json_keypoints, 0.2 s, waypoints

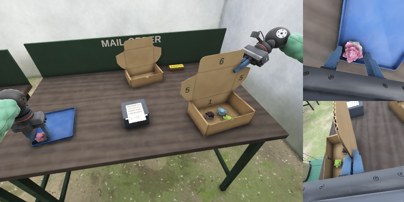R 848 -155 1032, -9 81 -58, 100 9 -3, 2. L 821 758 848, 0 0 -100, 9 -100 0, 54. Base. Camera 313 350 1416, 73 -14 -67, -21 -98 -3
{"right": {"points": [858.9, -252.8, 1101.2, 837.0, -156.5, 1032.1, 859.1, -154.5, 1031.5]}, "left": {"points": [821.4, 758.5, 968.5, 824.2, 721.1, 848.6, 817.6, 795.1, 848.4]}, "base": [0.0, 0.0, 0.000]}

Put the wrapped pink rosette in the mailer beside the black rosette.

{"right": {"points": [858.6, -253.3, 1101.1, 837.9, -156.9, 1032.0, 857.8, -155.1, 1031.4]}, "left": {"points": [821.2, 757.6, 963.2, 824.1, 722.6, 843.1, 817.7, 793.6, 843.4]}}
